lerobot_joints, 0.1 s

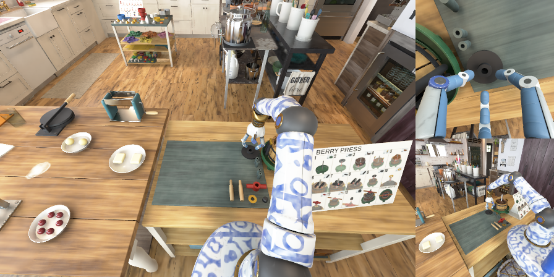R joints 14 57 12 69 -13 55 -44, 640 -72 80, 0 0 -100, 71 70 0, 46, tips 0 -31 147, 27 16 147, -27 16 146. Torso joints 572. Base. Camera 19 153 795, 68 1 -74, 2 -100 0
{"j1.pos": 13.9, "j2.pos": 56.7, "j3.pos": 12.4, "j4.pos": 69.5, "j5.pos": -12.8, "j6.pos": 55.0, "j7.pos": -44.0, "grip.pos": 32, "thumb_x.pos": 0.0, "thumb_y.pos": -30.7, "thumb_z.pos": 146.6, "index_x.pos": 27.1, "index_y.pos": 15.6, "index_z.pos": 146.6, "middle_x.pos": -26.7, "middle_y.pos": 15.7, "middle_z.pos": 146.2, "t1.pos": 571.9, "forward.pos": 0.0, "left.pos": 0.0, "turn_left.pos": 0.0}

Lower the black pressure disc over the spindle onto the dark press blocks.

{"j1.pos": 13.8, "j2.pos": 57.7, "j3.pos": 12.2, "j4.pos": 69.4, "j5.pos": -12.9, "j6.pos": 54.2, "j7.pos": -43.9, "grip.pos": 32, "thumb_x.pos": 0.0, "thumb_y.pos": -30.8, "thumb_z.pos": 146.6, "index_x.pos": 27.2, "index_y.pos": 15.7, "index_z.pos": 146.5, "middle_x.pos": -26.7, "middle_y.pos": 15.8, "middle_z.pos": 146.2, "t1.pos": 571.9, "forward.pos": 0.0, "left.pos": 0.0, "turn_left.pos": 0.0}
